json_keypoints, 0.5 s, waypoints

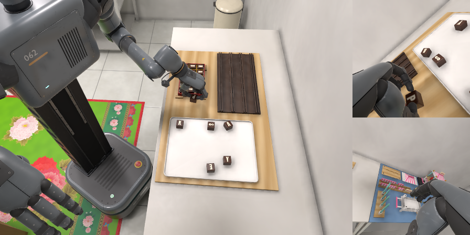R 461 -258 456, 1 -1 -100, 100 0 1, 96, tips 17 -13 122, 29 106 123, 6 107 125, -18 107 121. L 404 331 74, -1 0 -100, -89 -46 0, 12, tips 17 -26 108, 25 -64 109, 6 -44 67, -13 -42 59. Camera 731 -229 890, -34 44 -83, 82 57 -3
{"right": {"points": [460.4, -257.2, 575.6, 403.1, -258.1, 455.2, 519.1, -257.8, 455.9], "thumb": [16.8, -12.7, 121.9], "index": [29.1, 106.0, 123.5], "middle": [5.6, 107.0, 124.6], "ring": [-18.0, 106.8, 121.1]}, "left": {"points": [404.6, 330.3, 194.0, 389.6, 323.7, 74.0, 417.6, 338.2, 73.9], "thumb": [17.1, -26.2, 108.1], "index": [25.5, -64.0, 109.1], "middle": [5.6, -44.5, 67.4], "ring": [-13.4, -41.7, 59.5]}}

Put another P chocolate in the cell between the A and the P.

{"right": {"points": [460.6, -258.2, 575.3, 403.3, -258.6, 455.0, 519.3, -258.8, 455.6]}, "left": {"points": [373.3, 403.3, 193.0, 370.2, 394.2, 73.0, 372.6, 414.1, 73.1], "thumb": [17.4, -28.5, 106.7], "index": [25.5, -59.5, 107.3], "middle": [5.6, -44.5, 67.3], "ring": [-13.3, -41.8, 59.4]}}
